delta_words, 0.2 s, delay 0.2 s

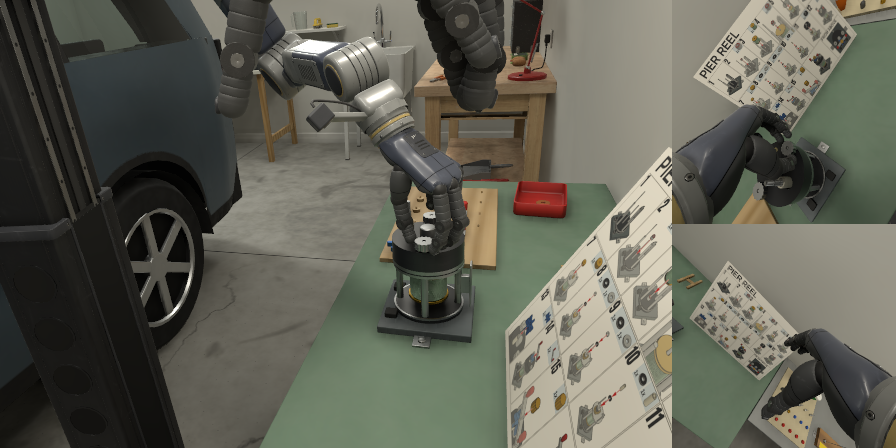R 2 40 252, 0 100 0, 100 0 -8, 96, tips 15 -12 123, 21 106 124, 4 106 125, -13 107 122, -28 104 102. L 91 293 577, 0 100 -1, -73 0 68, 27, tips 15 -26 124, 24 -67 125, 6 -68 125, -10 -41 63, -22 -40 55. Base. Camera 1288, -3 42 91, 100 8 0

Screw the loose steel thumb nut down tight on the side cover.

R left 1 near 1 tipaway 0 L down 1 away 1 tipaway 1 ccw 49 open 1t500500500i499499500m500500500r500500502l501501503 B500500500
